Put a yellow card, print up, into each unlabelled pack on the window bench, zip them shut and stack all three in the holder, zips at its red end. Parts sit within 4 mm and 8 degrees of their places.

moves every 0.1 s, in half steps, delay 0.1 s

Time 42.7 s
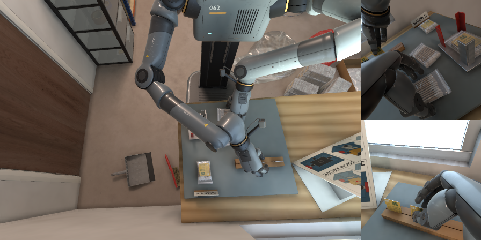C569 R563680276561579502504500400015t517531623i525563624m506563624r487540567e460649352 L537689330483598501504500600065t517494624i527412625m506413625r484412621e611584339

Rt500501500i500501500m500499500r500500499 Lt500490500i500506500m500503500
Rt500497501i500501501m500501501r500500501 Lt500499500i500501500m500499500
Rt499497501i500500501m500499501r500500501 Lt500499500i500501500m500503500r500503500
R500502500t500502501i500496501m500496501 L500502500t500497500i500504500m500505500r501505500
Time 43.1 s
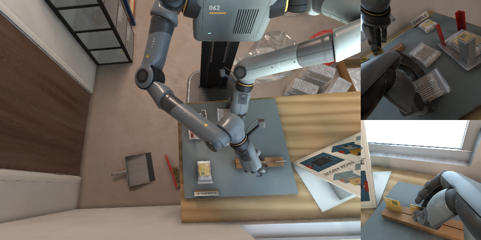C569 R562680276561579502504500400014t517532623i525563625m506562624r487540567e460649352 L537689330483598500504500600060t517490624i527415625m506413625r484412621e612584339

Ri499495500m500495500 Lt500496500i500504500r500505500
R500502500t500504500i499494500m500495500 L500504502t500496500i500504500m500505500r500505500
Rt500505500i499493500m500494500 Lt500496500i500505500m500505500r500505500
Rt500505500i499494500m500495500 Lm500505500r500505500
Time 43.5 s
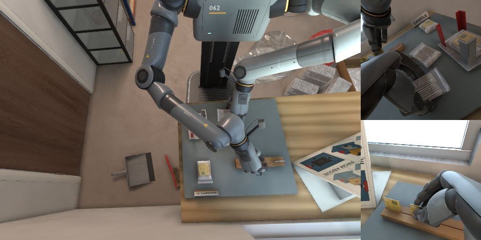C569 R562680276561579502504500400004t517536624i524557625m506556625r487540567e460649352 L537689330483599500504501600053t517487624i527419625m506415625r484419621e611584339

Rt500504500i500495499m500496500 Lt500501500i500499500m500505500r500505500
Rt500502499m500499499 Lm500505500r500499500
Rt501508497i500495498m500496498r500500499 Lm500505500
Rt502515494i499492497m500494496r500500497 Lm500505500
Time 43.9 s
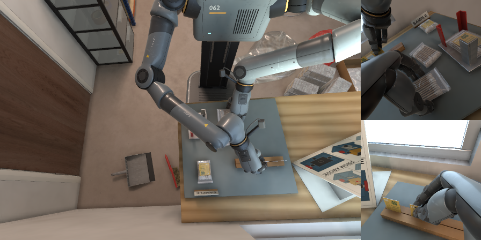C569 R562680276561579502504500400000t517538624i524552625m506552625r487540567e460649352 L537689330483599500504501600054t517488624i527419625m506417625r485421621e611584339

R500496500t502518493i499491496m500492496 Lm500505500
R496472501502502500500m500493496r500500497 Lm500505500
R484444501508508501500i499491496r500500497 Lm500505500
R450438507522522504500r500500497 Lm500505500
